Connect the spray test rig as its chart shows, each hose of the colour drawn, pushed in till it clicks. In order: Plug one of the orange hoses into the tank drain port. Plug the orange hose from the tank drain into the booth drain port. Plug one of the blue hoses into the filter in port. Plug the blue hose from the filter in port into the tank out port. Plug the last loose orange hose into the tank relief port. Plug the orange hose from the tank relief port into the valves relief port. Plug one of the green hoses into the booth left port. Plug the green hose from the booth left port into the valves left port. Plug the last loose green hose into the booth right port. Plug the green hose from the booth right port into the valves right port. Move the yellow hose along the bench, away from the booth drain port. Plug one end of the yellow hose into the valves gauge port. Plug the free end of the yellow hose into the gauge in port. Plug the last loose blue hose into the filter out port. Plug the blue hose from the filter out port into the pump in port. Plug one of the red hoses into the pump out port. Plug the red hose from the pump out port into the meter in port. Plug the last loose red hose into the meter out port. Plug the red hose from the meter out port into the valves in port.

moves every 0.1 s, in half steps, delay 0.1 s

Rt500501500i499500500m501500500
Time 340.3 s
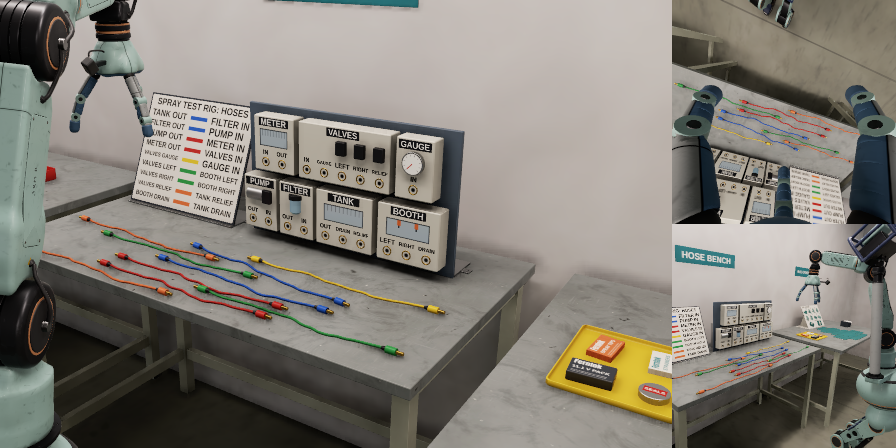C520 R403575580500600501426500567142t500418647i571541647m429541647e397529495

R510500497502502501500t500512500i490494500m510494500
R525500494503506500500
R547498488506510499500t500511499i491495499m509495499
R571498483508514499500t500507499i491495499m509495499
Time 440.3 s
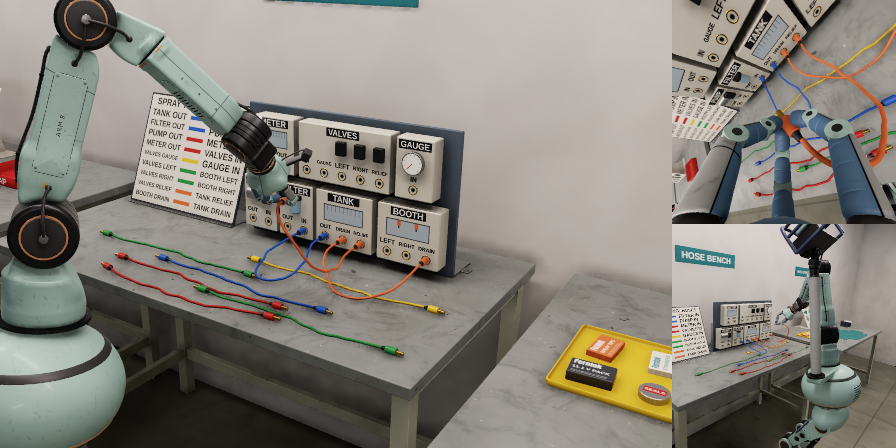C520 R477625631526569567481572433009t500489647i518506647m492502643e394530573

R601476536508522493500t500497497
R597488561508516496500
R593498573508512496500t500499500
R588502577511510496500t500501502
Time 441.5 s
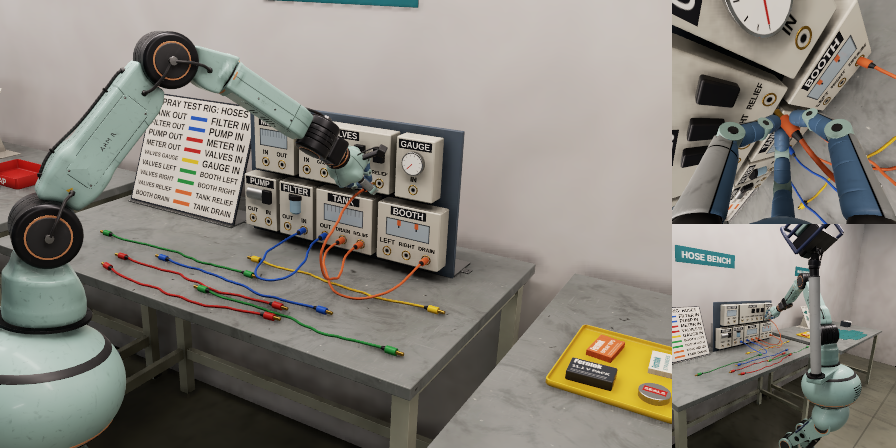C520 R520628662544560567467580450010t500487647i518506647m492501643e424549589

hold
hold
R506500509497500500500
R511500518495500504500
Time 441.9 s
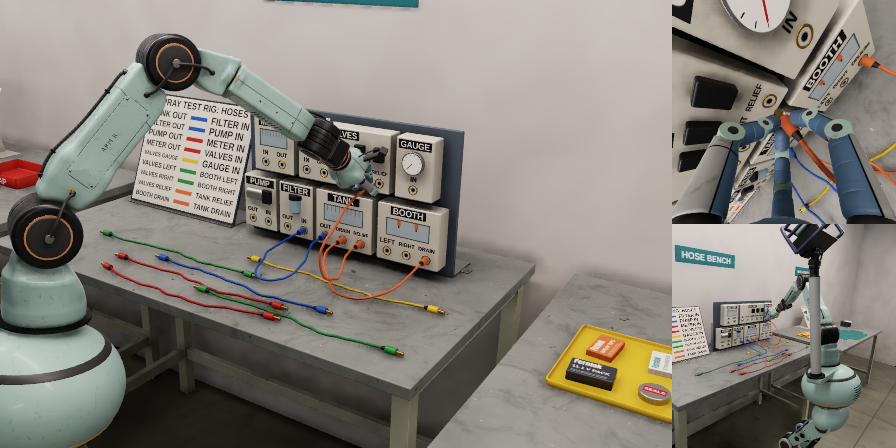C520 R520628662544560567467580450010t500487647i518506647m492501643e424550590

R513500522
R513500520
R509504517
R504506515
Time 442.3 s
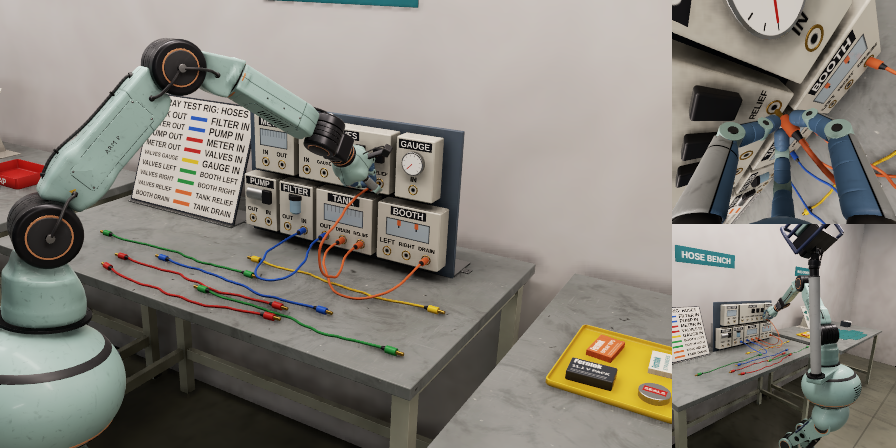C520 R523629667543562566466579448010t500487647i518506647m492501643e426553592

R502500511
R504494508
R505492506
R504494508500502500500
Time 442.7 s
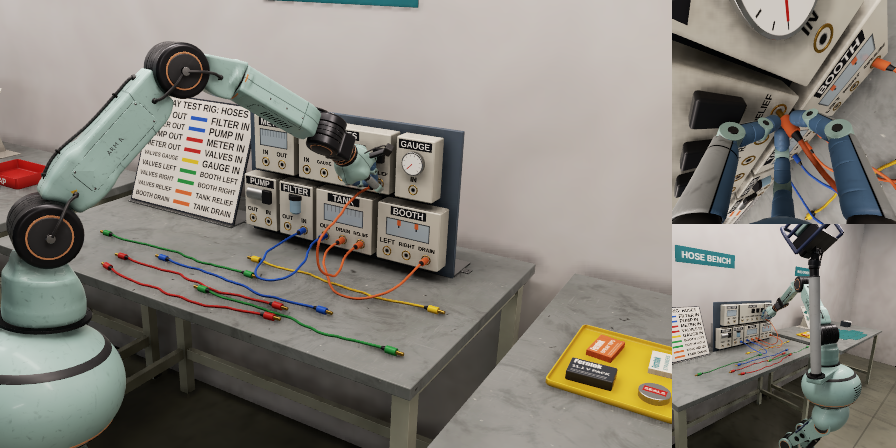C520 R524629669543562566466579448010t500487647i518506647m492501643e427553593

R501498508508508493500
R498502506517512488500
R500508500517502488500
R506506499514490491500
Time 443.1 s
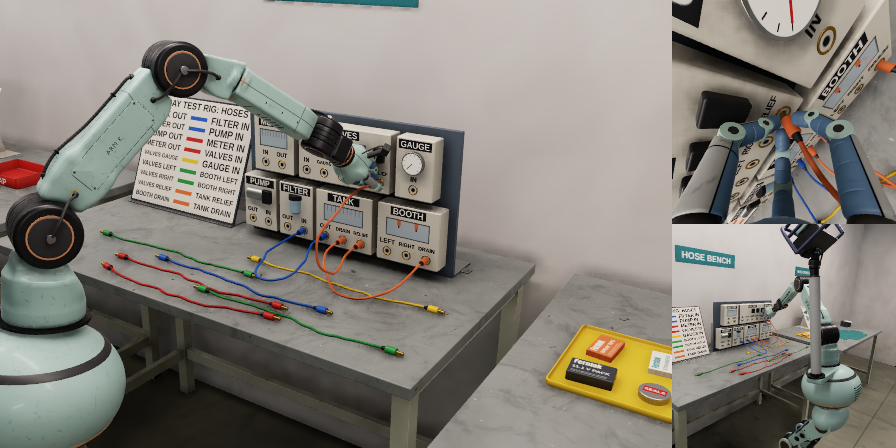C520 R523628670550555568468584456011t500487646i518508647m492502643e426553593

R508500499504482498500
R509496502493484502500
R506496505492498504500
R504498505498510503500
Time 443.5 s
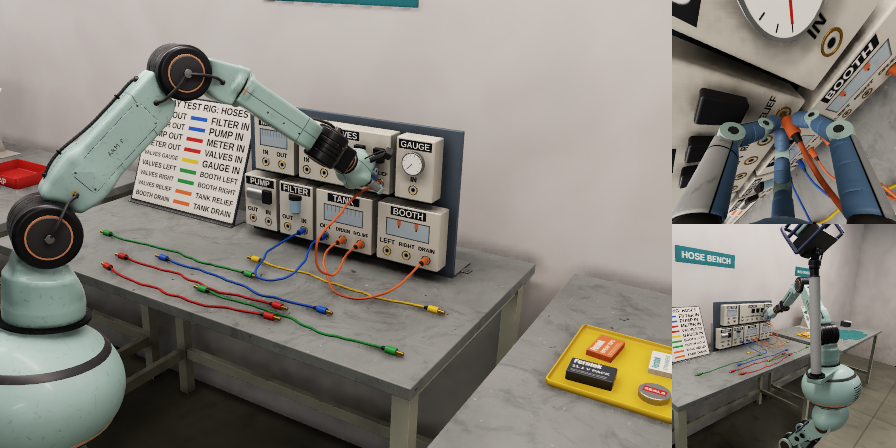C520 R524628670543554572473584453011t500487646i517509647m492501643e428554592

R500500503500510500500
hold
hold
Rt500501500i488495494m512497493
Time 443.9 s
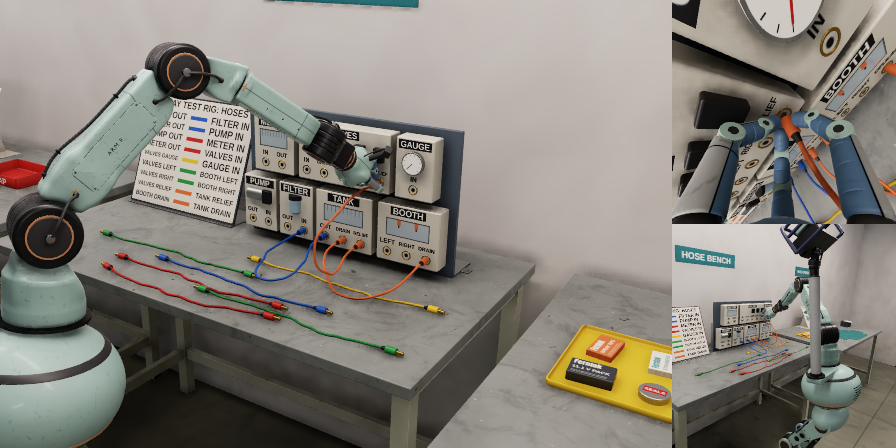C520 R524629670546555570470584454011t500487646i517508647m492501643e427554593

Ri495498498m505500498
Rt500499500i501500500m499501500
R499500494499500502500t500498500i501501500
R497502488
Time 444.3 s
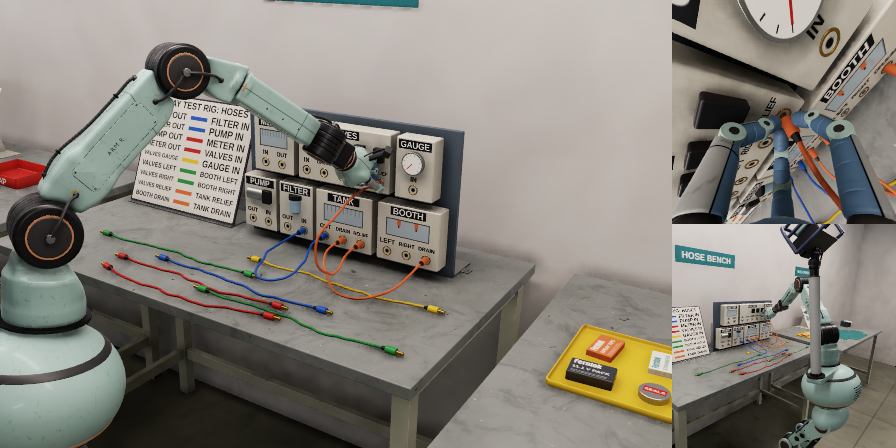C520 R524628670546555570470584454012t500488647i518509647m491501643e427553593

R495506481496498502500
R493506480
R495504486i499499500
R499502494499500502500i498498500
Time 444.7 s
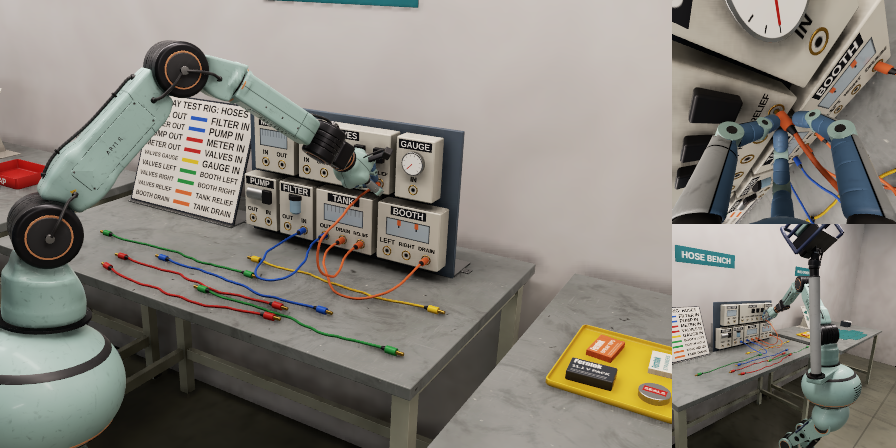C520 R523630666545557569469582452014t500486647i518509647m490502643e427552591

hold
Ri498499500
Rt500502500i496500499m496506503
Rt500505500i494498499
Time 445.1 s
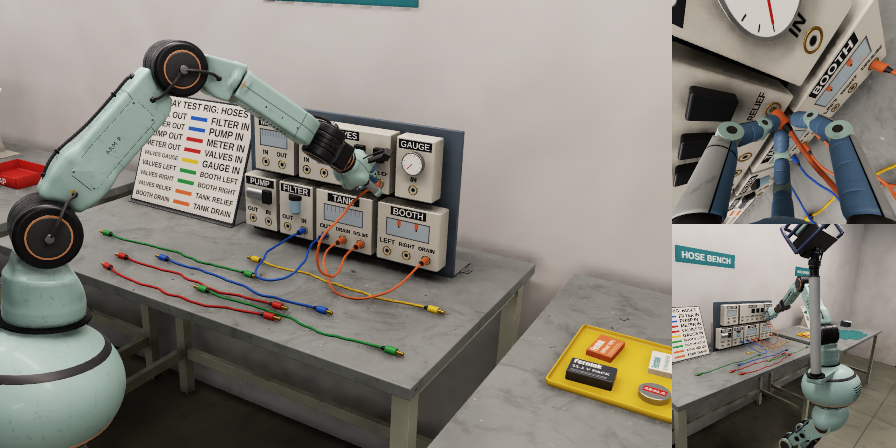C520 R523630666545557569469582452012t500486647i516508647m490502643e427552591

hold
Rt500501500i496498500
Rt500499500i496498500
Rt500503499i498499499m502499500
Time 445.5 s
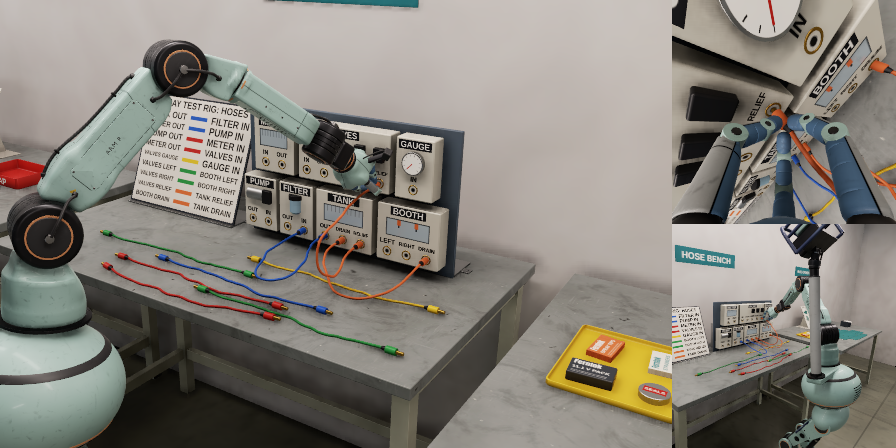C520 R523629666545557569469582452011t500489647i511506647m487508646e427552591

Rt500507497i495497497m506497498
hold
Rt500507497i495497497m505497497
R500498503i495497497
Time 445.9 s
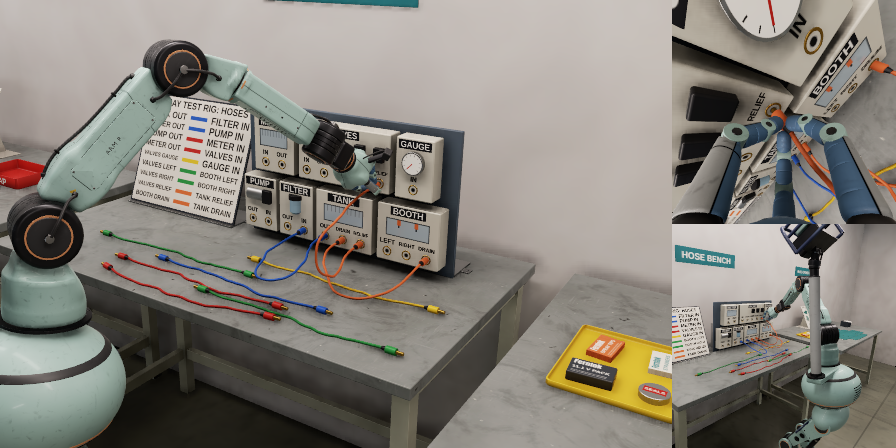C520 R523629666545557569469582452006t500491646i510505646m489506646e427552591

R502494507
R507492510t500504498i495497497
R512496514t500502499i494495497
R514498518t500502499i495496497
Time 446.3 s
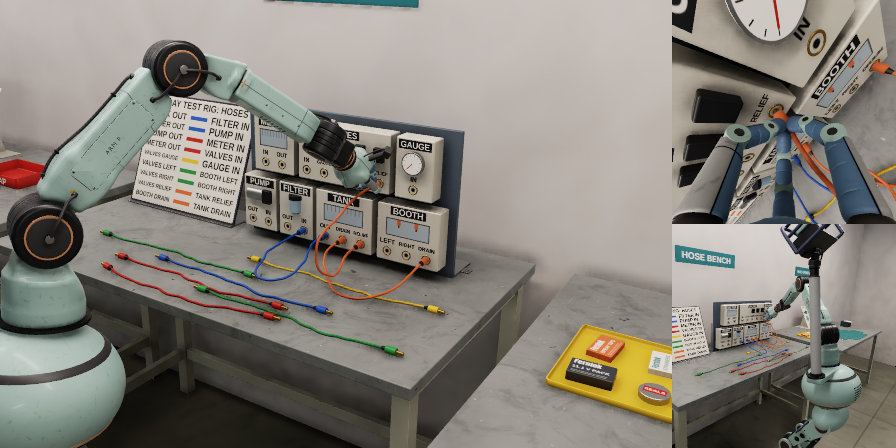C520 R524628667545557569469582452004t500495645i510507646m489507645e427553591

R512500524
R510500523t500502499i494495496m507495497
R509498517
R506500512
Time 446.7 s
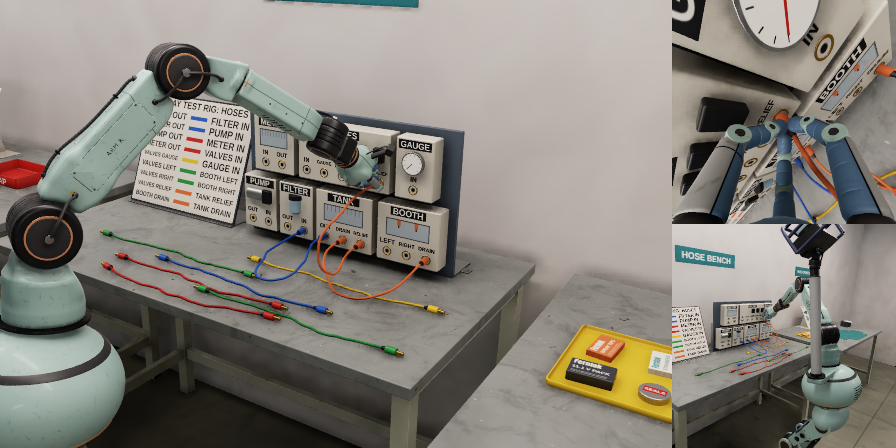C520 R525628669545558568468582452005t500496644i510508646m488508645e428554592

R504508511i493493497
R500508503
R493506492t500499500i494495497m505496498
R492504491t500501499m505498498
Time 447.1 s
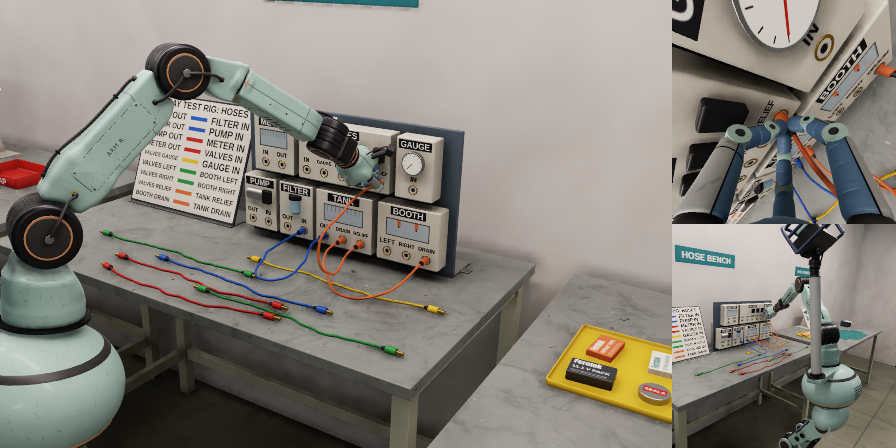C520 R525628668545557569469582452004t500495645i510506646m488506645e427553592

Rt500503499i493498497
Ri495499498m502500499
Rt500502499i495498498m503499499
Rt500502499
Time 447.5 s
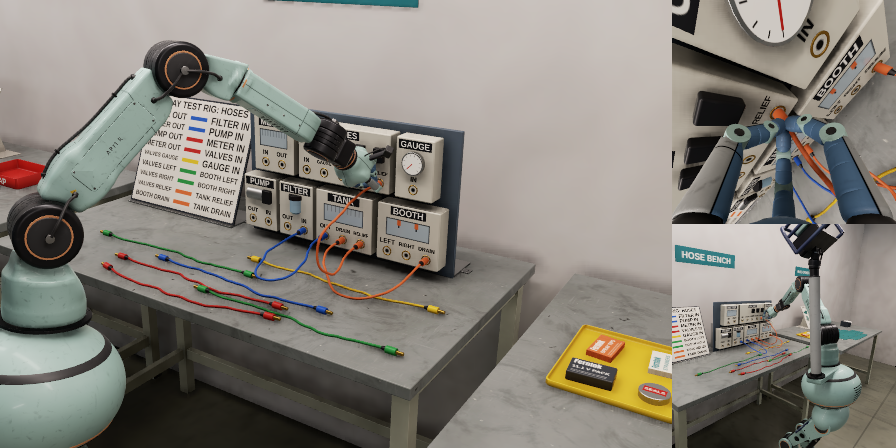C520 R524628667545557569469582452002t500494645i509504645m491505645e427553592

Rt500500499i497499498m502500499
Rt500493501i502503500m497503501
R500502500t500487502i507506501m493505502
Rt500487502i508506502m492505502
R498492493t500491501i508506502m493504502
R492478487500502500500i504502501
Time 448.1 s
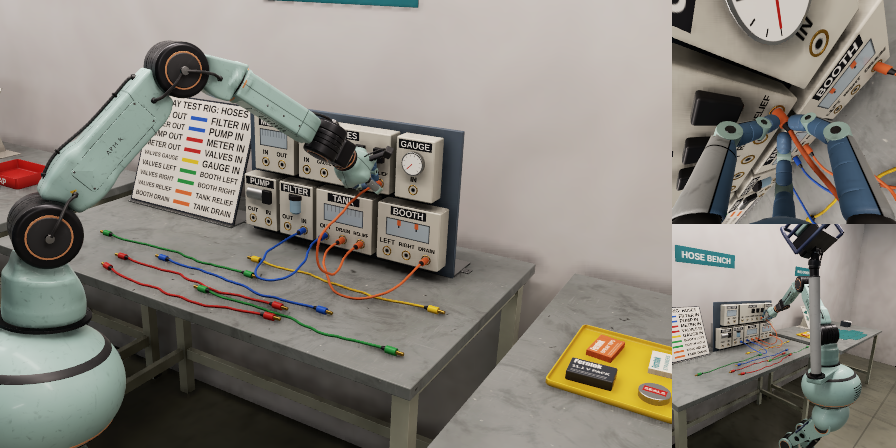C520 R524629667545557569469582452020t500482647i515509646m485509646e427552591

R480466470502510501500
R468458453505524506500
R452464448506538512500
R435482453505548519500
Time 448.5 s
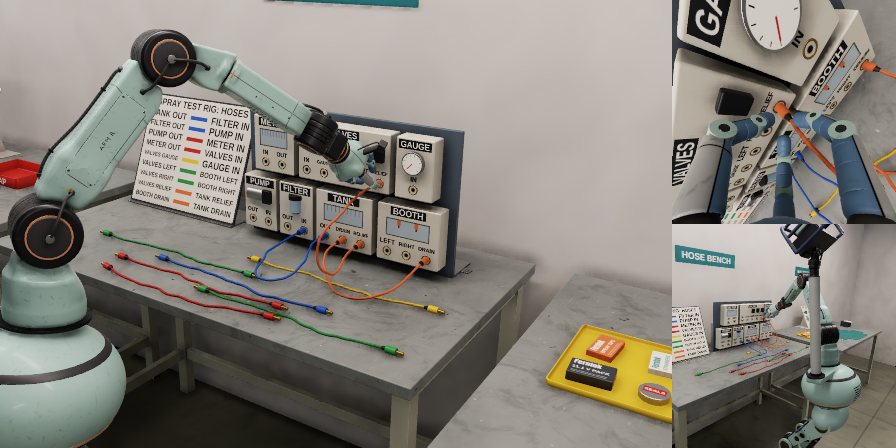C520 R519621659551557564461582459025t500479647i518510647m482510647e416543587

R422510474505550524500
R417538497505546526500
R410556512500544523500
R407564520495544516500
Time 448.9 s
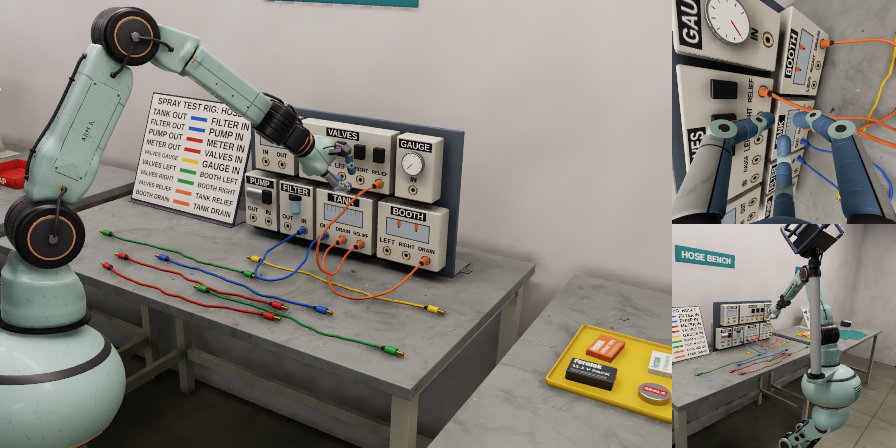C520 R502625655561564547436574481025t500479647i518510647m482510647e404537587

R407564520496540512500
R408562518502534514500
R408562518501532516500
R413560519496530512500
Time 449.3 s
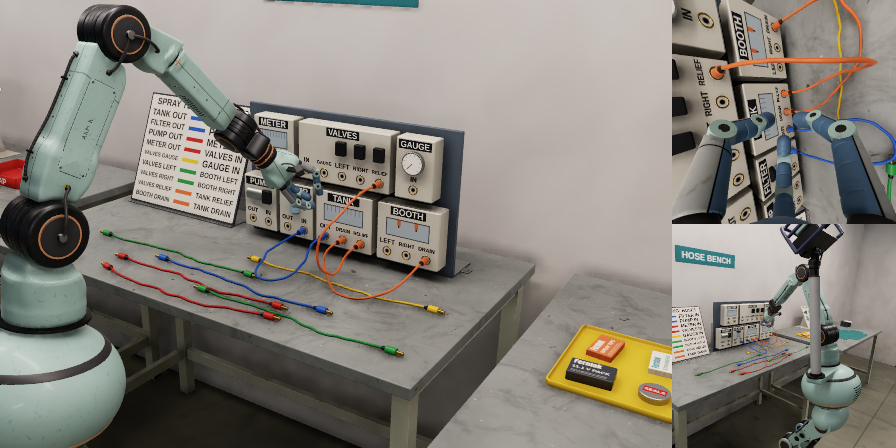C520 R483638659564571529426567501025t500479647i518510647m482510647e399537593

R410562522493532510500
R410562522490534510500
R410560522488534509500
R413558522487534508500
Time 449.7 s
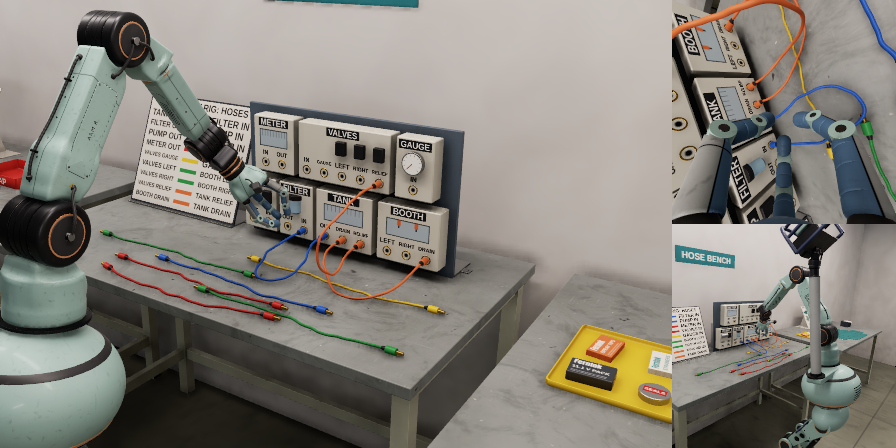C520 R463651663564577509423562517025t500479647i518510647m482510647e396543605

R413558522485538506500
R413560522485540506500
R428562516486544505500
R455562506488548503500
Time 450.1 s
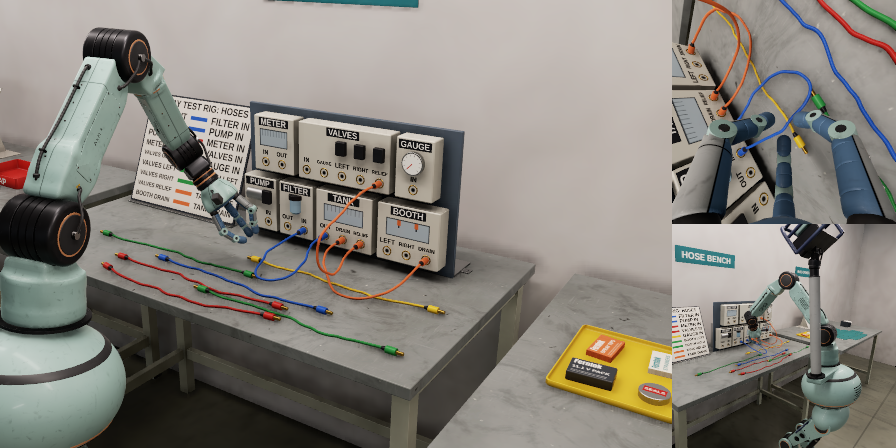C520 R444664667559579483428561532025t500479647i518510647m482510647e392555621

R484552498489542502500
R503536492492532501500
R509518492497518500500
R505508496
